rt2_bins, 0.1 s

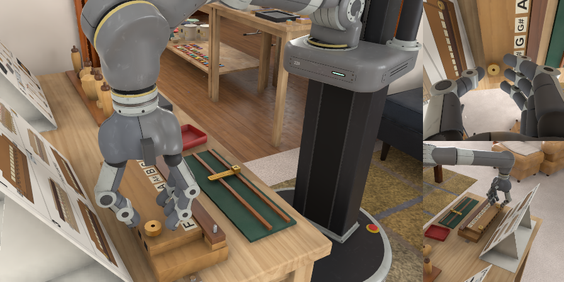R 814 128 94, -4 2 -100, -91 42 4, 37, tips 0 -29 176, 30 26 178, 0 31 179, -30 26 177. Camera 1088 528 476, -63 -62 -48, -71 71 1

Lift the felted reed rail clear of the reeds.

0 121 125 133 128 126 129 194 128 128 128 128 129 128 128 128 128 128 128 128
